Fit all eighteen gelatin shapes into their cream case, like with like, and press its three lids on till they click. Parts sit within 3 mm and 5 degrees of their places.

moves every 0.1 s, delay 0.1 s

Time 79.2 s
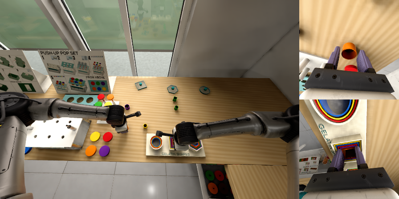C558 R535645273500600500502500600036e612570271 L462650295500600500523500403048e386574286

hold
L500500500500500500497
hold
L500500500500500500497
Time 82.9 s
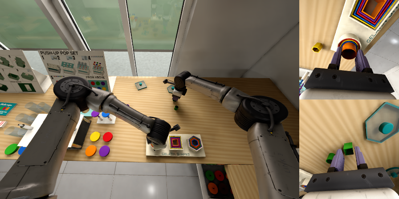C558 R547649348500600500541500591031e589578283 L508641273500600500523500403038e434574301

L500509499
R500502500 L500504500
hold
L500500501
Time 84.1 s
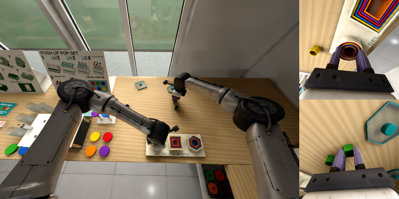C558 R547650348500600500541500591024e589579283 L508644273500600500523500403043e435576301

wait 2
R500498500500500500496 L500499500
R500491500500500500509 L497495503500499500500
R500481499e504485499 L493491508500496500497
R499469495500498500500 L486491518500491500500
R498463487500496500500 L478493528500486500500
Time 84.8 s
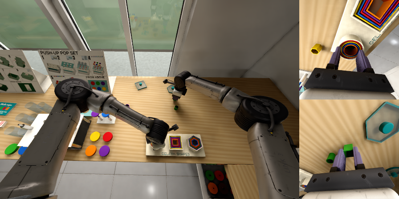C558 R546647348500600500541500591023e590576283 L507643275500600500525500403043e433575301

R495470470500494500500 L472497535500483500500
R493482453499493500500e528480486 L468499538500482500500
R492493444499492500500 L467500539500481500500
R492498442499492500500 L467500539500480500500e467494491
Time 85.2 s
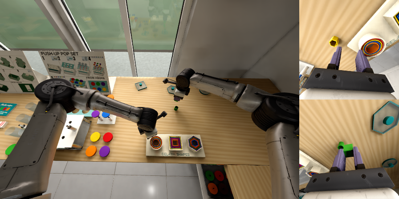C557 R545635336500600501534499594024e599567279 L496641288500600500547499411040e418573299

R491499443499492500500 L467499541501480501500e471493491
R491500443499492501500 L467500541501481501500
R492502442499492501500 L467501540500481500500
R492501442499492500500 L467500539500481500500
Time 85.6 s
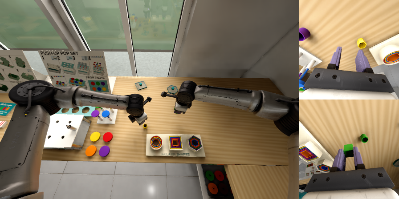C557 R541634313500600501523499597024e608563273 L483641305500600500570500428040e405572295

R491501442499492500500 L467501540500481500500
R491501444499492500500e507497495 L468502540500481500500
R492503447499493500500 L471506536500481500500
R493504452499493500500 L476510529501482501500
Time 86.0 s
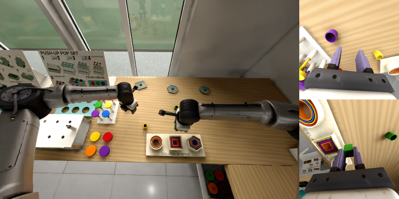C558 R537634289500600501511499599024e613563269 L469641322500600499587499450040e396572292

R495507464499494500500 L484513519501485501500
R497509477500496500500 L492514510500490500500e502504501
R498507490500498500500 L498509504
L500503501501499500500
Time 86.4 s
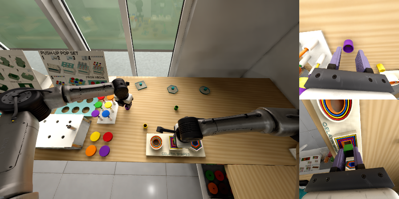C558 R535636274500600500503500600024e613565269 L462646331500600499595500470040e395575291

R500500500
hold
hold
R500502500
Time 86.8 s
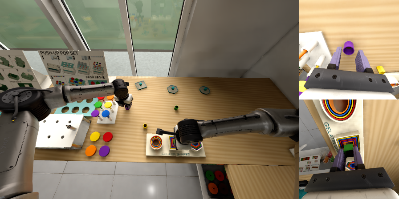C558 R535637273500600500502500600024e613565270 L462647331500600500596500471040e395574291

R501505501
R501510500
R501513500
R500515500
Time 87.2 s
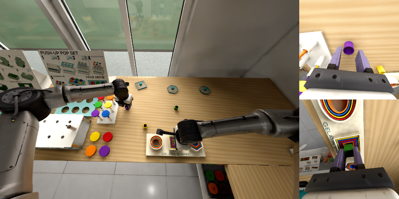C558 R535640273500600500502500600024e613568270 L462647331500600500596500471040e395574291

R500514500
R500510500
R500505500500500500510
R500501500500500500504e497496502
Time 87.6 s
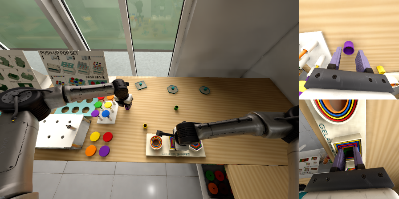C558 R535645273500600500502500600024e612571270 L462647331500600500596500471040e395574291

R500500500e499495501
Re498498501
hold
R500500500500500500497
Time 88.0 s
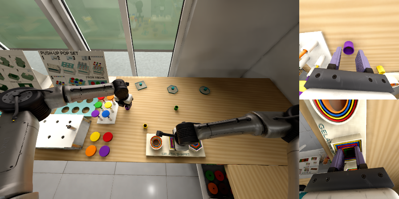C558 R535645273500600500502500600034e612570270 L462647331500600500596500471040e395575291

R500498500
R499492501
R496485502500501500500
R484485509500503500500
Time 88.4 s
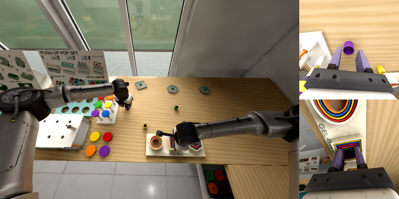C558 R535644273500600500502500600031e612569270 L462647331500600500596500471040e395574291

R472489516500505500500
R462494522500507500500
R458497524500508500500
R456500525500509500500
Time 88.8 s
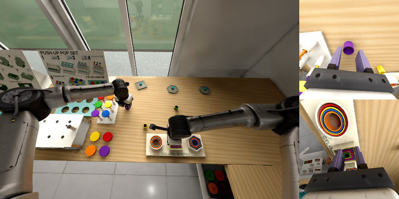C558 R525639279500600500509500600031e603567276 L462647331500600500596500471040e395574291

R456500525500509500500
R456501525500508500500e457504517
R457503525500508500500e458503514
R462508522501508501500
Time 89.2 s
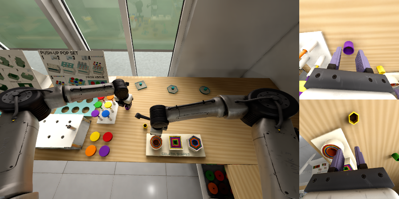C558 R507639289500600500522500598031e585569285 L462647331500600500596500471040e395574291

R470514518501508501500
R482517511500505500500
R492517505500503500500
R498511502
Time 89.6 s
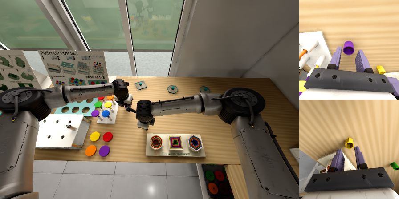C558 R494644297500600500531500595031e571573288 L462647331500600500596500471040e395574291

R500504500
hold
hold
R500502501 L499502501
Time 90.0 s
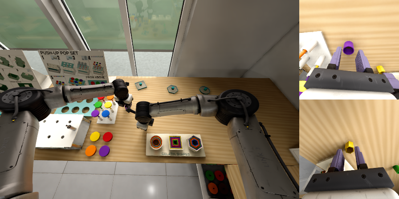C558 R493647297500600500533500595031e571575288 L462647331500600500596500471040e395574291

R500505502500499500500 L499505502
R500508501 L499507501
R500508500 L500508500
R500506500 L500507500
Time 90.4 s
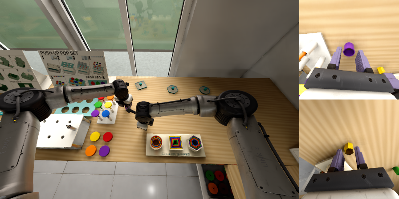C558 R493648298500600500532500595031e570577288 L461648332500600500596500471040e395575291

R500504500
hold
L500500500
R500500500500500500497 L500501500500500500497
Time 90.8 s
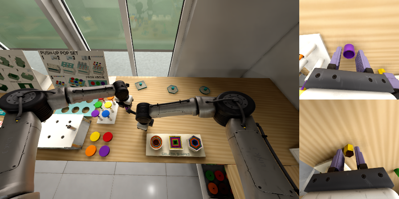C558 R493650298500600500532500595031e570578288 L461650332500600500596500471040e396576291

R501500500500500500496 L500501500500500500496
L500500500
R500500500
R499500500500500500497
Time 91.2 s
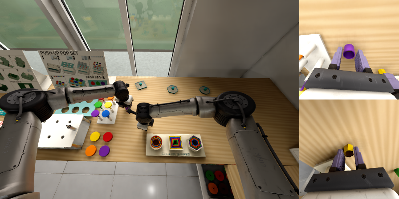C558 R493650298500600500532500595027e570578288 L461650332500600500596500471036e396577291

L500500500500500500497
R500500500500500500497
L500500500500500500497
hold
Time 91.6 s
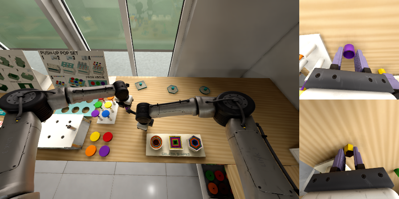C558 R493650298500600500532500595024e570578288 L461650332500600500596500471031e396577291

R500500500500500500496
R500498500500500500509 L500499500
R500491500 L500491500
R501481499 L501481499500501500500
R505470498500501500500e507477500 L503469496500505500500
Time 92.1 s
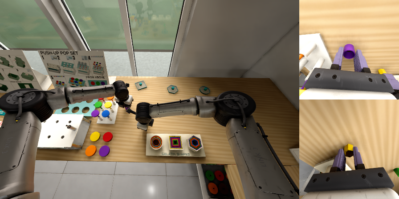C558 R493649298500600500532500595023e570577288 L461649331500600500596500471031e396576291

R512463496500503500500e516474498 L509463490500510500500
R528469491500504500500e530478494 L520469477499514500500e500487501
R543482485500504500500 L530482465499516500500
R551493480500504500500 L536494457500517500500
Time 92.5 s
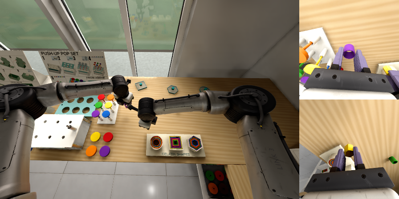C557 R499637296499600501535500594024e578569287 L465636327500600500591500459031e395570290

R552498479499504499500 L538498455500518500500
R551500481499504499500 L536500456499518500500
R552500482500505500500e549495473 L536500457499518500500e528493512
R553500481500505500500 L537500456500517500500
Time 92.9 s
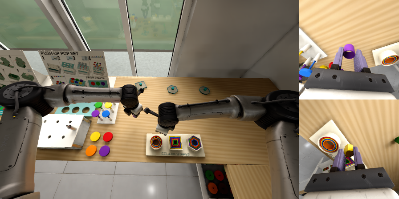C558 R520634288500600500540500592024e598567279 L480635309500600500578500437031e402571294

R553501481499504500500 L537500455500517500500
R552501481499504499500 L536500455499518500500
R550501481500504499500 L535501457499518500500
R547502482500504500500e539498457 L533502460500517500500
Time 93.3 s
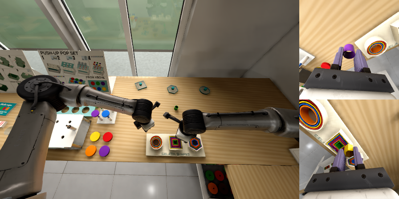C558 R542634280500600500546500589024e619565264 L495634290500600500559500420031e416569299

R542504484500504500500e533500459 L530504464500516500500
R531506489500504500500 L522507473500513500500
R519509493 L513509483499509500500
R507506498 L505506493499505500500
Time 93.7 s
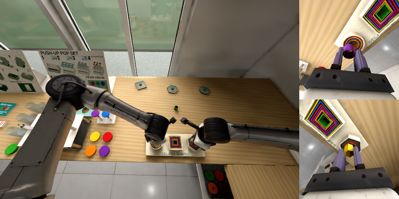C558 R559636273499600500551500586024e633566248 L507636275500600500540500408031e432571301

R501502500
hold
hold
R501503499 L500502500
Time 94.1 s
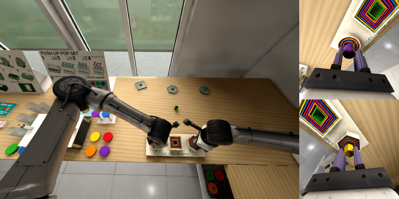C558 R561637272500600500552500585024e635567245 L509638273500600500535500406031e434572301

R502506499500501500500 L499505500
R501510500 L499509500
R500513500 L500512500
R500515500 L500513500
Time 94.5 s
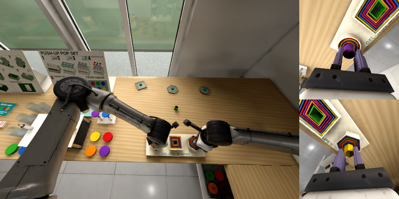C558 R562640272500600500553500585024e635568245 L509639273500600500536500407031e434574301

R500514500 L500513500e502505500
R500509500 L500509500
R500504500500500500510 L500504500501500500505
R500501500500500500504
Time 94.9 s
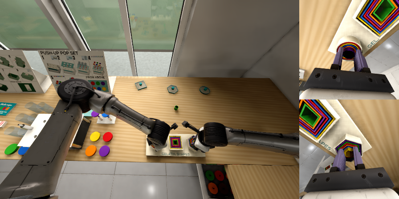C558 R561645272500600500553500585024e634571246 L509644273500600499535500407031e435576301

hold
hold
hold
hold
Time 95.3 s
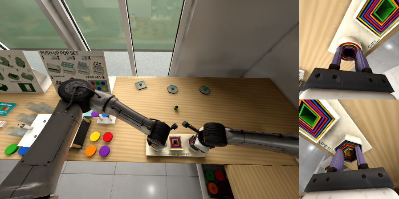C558 R561645272500600500553500585033e634571246 L509644273500600500536500407036e435576301

R500499500 L501499501
R500492500 L503495504
R501482500 L506491510500500499497
R504470499e505483491 L514491521
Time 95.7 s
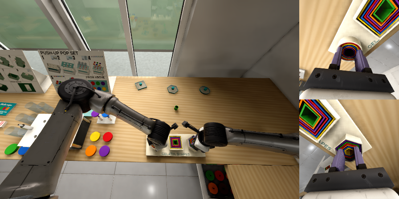C558 R561643272500600500553500585028e635569245 L509643274500600500535500406036e435574301

R510462497e509478483 L521493531
R522460493 L527496538
R534466488 L529499542500500500500
R544479483 L530500544
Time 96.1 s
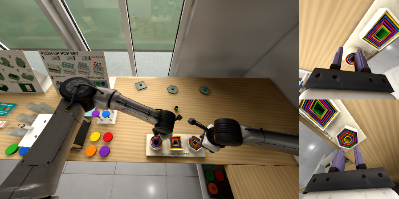C557 R566630271500600500553500585028e638563238 L517641286500600500536500407033e439574301

R549492481 L530500544
R548499482 L530500544
R543500484 L530500545e534503496
R533500488e505510458 L530501546e537503494
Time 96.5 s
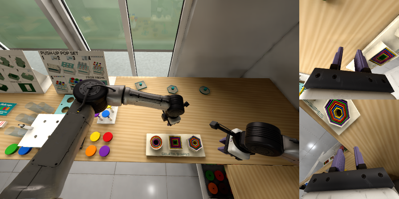C558 R587624263499600500553500585028e648568206 L531641306500600499536499407033e453576300

R522500492 L529502544
R512500497 L527505541
L523511535
L516513523
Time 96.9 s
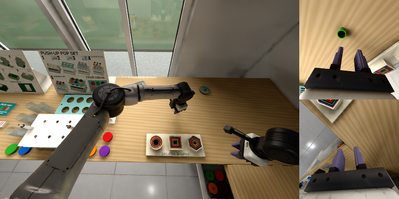C558 R595624260499600500553500585028e649569198 L542642322500600499536499407033e466579297

L508514512
L503510504
hold
hold
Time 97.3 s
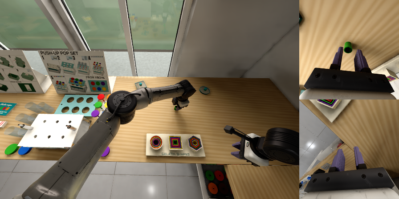C558 R595624260500600500553500585028e649569198 L546647329500600500536500407033e474583293

hold
L500500502
L500501504
L500503503
